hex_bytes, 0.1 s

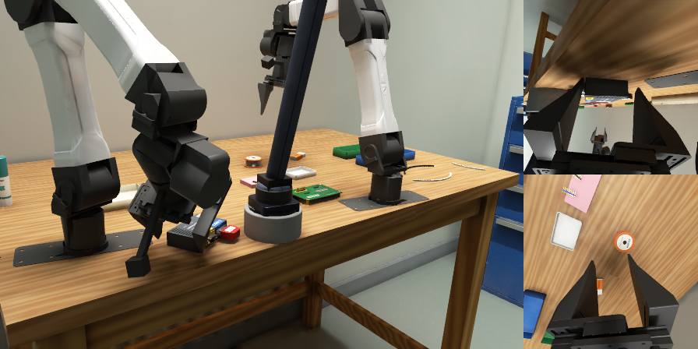R 30 164 1125, -18 98 -11, -96 -15 24, 48. L -121 294 633, 12 75 65, -94 -13 33, 75. Camera 313, 1 28 96, 100 -3 0

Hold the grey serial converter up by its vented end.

8008008008008008005BF8077E080381C8057EB204
